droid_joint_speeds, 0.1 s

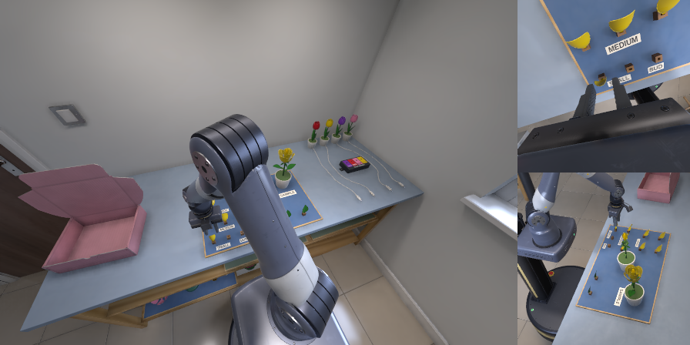R joints -30 38 100 2 46 33, 393 202 91, -7 -1 -100, -8 -100 2, 31. Torso joints 523. Base. Camera 18 128 751, 67 -23 -70, -32 -95 0

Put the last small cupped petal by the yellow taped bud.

[-0.05, 0.18, 0.04, -0.01, -0.25, -0.08, 0.72, 0.001, 0.000, 0.000, 0.00]
